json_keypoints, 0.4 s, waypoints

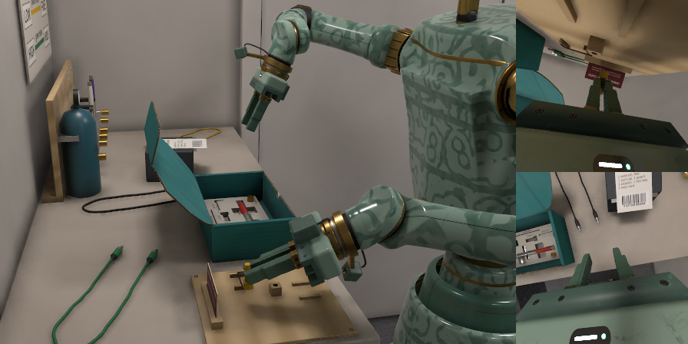R 511 -207 146, 43 1 -90, 0 -100 -1, 40. L 616 296 60, 89 -16 -42, 13 99 -9, 8. Base. Camera 786 1007 483, -22 -91 -34, -97 23 2
{"right": {"points": [460.3, -208.1, 254.2, 511.4, -177.4, 145.8, 511.4, -237.1, 145.3]}, "left": {"points": [508.8, 314.5, 109.8, 618.0, 309.5, 58.3, 614.2, 281.6, 60.8]}, "base": [0.0, 0.0, 0.000]}

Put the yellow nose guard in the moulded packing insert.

{"right": {"points": [460.5, -208.1, 254.2, 511.4, -177.3, 145.8, 511.4, -237.1, 145.3]}, "left": {"points": [526.6, 251.5, 181.2, 613.1, 243.6, 97.7, 617.0, 225.3, 106.0]}, "base": [0.0, -0.1, 0.000]}
